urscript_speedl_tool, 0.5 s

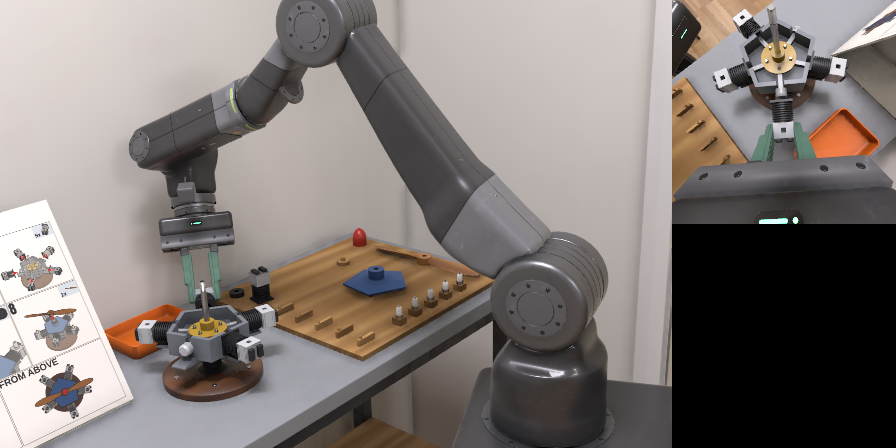R -233 525 1206, 9 88 -46, -98 0 -18, 25. Base. Camera 1424, -2 33 94, 100 6 0

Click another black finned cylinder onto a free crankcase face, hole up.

speedl(in_tool([0.025, 0.000, 0.023, 0.00, -0.01, -0.02]), a=5)
rq_move(254)
set_base([0.000, 0.000, 0.000])
